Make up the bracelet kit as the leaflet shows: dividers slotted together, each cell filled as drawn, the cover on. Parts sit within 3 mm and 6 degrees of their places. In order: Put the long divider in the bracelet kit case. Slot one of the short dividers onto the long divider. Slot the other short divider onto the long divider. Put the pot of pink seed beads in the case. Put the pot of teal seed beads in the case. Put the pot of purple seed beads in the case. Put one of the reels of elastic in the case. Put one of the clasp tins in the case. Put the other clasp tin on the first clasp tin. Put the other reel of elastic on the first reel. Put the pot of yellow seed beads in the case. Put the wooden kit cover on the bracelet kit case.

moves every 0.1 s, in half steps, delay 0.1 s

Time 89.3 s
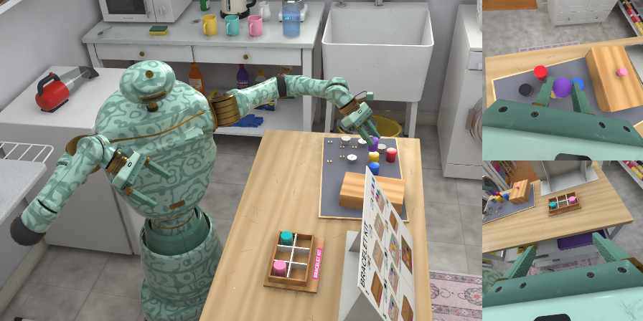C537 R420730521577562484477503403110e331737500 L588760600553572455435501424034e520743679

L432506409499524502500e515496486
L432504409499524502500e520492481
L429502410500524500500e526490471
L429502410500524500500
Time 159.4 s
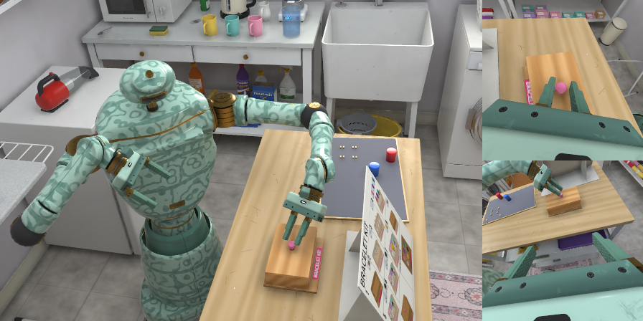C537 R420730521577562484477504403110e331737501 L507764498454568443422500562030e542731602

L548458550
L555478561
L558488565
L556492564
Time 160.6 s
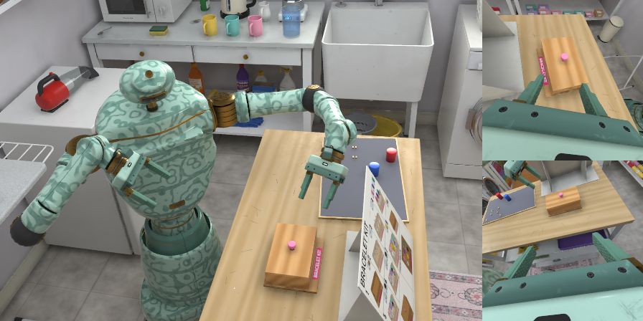C537 R420730521577562484477504403110e331737501 L525751521454568443422500562070e545727623

hold
hold
hold
hold
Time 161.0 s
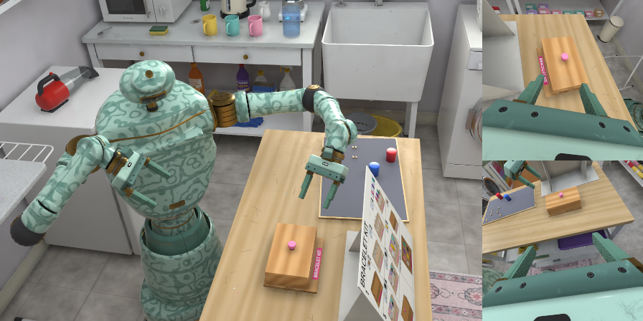C537 R420730521577562484477504403110e331737501 L525751521454568443422500562070e545727623

hold
hold
hold
hold
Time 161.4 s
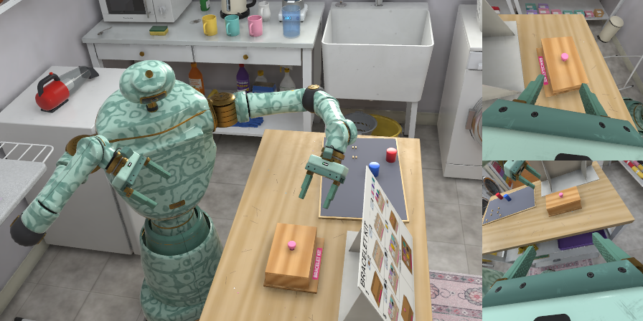C537 R420730521577562484477504403110e331737501 L525751521454568443422500562070e545727623

done
